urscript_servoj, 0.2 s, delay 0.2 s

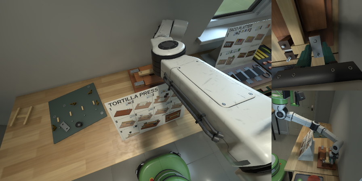R joints -8 72 86 43 -74 -80 54, 926 -198 109, -1 0 -100, 100 0 -1, 34. Torso joints 577. Base. Head -17 63. Camera 503 176 618, 43 -13 -89, -29 -96 0
servoj([-0.1437, 1.2480, 1.4954, 0.7590, -1.2954, -1.3974, 0.9414])
rq_move(163)
set_torso([0.577])
set_base([0.000, 0.000, 0.0000])
set_head([-0.2994, 1.0996])

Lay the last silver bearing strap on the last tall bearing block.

servoj([-0.2671, 1.2686, 1.5025, 0.9701, -1.2862, -1.4645, 0.8606])
set_base([0.000, 0.000, -0.0001])
set_head([-0.2976, 1.0996])
